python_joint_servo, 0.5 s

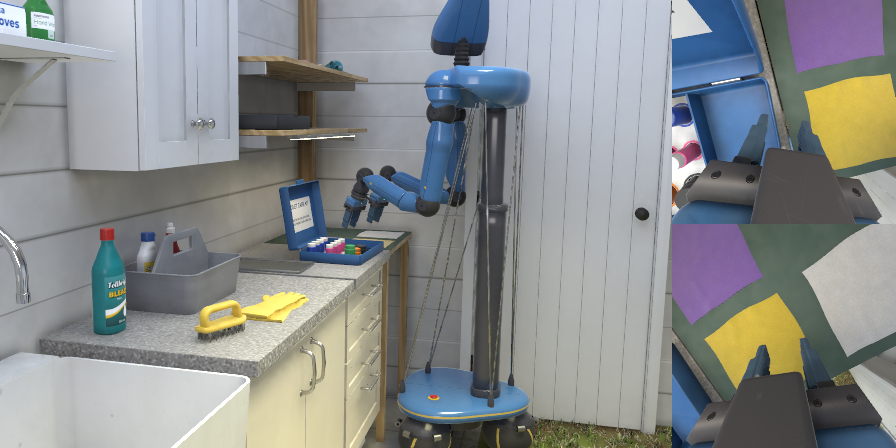R joints -14 -9 123 -9 -98 33, 423 -169 100, 30 -9 -95, -38 -93 -3, 45. L joints -22 2 112 0 -93 -2, 481 55 106, 33 -13 -93, -41 -91 -2, 45. Torso joints 785. Base. Camera -272 3079 538, 26 -96 -14, -97 -26 1
right.servo_j([-0.239, -0.160, 2.155, -0.163, -1.712, 0.582])
right.gripper.move(0.045)
left.servo_j([-0.384, 0.031, 1.963, -0.005, -1.631, -0.041])
left.gripper.move(0.045)
torso.move(0.785)
base.move(0.000, 0.000, 0.000)

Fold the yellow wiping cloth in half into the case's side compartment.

right.servo_j([-0.204, -0.087, 2.073, -0.166, -1.831, 0.839])
left.servo_j([-0.407, 0.056, 1.931, 0.082, -1.707, -0.284])
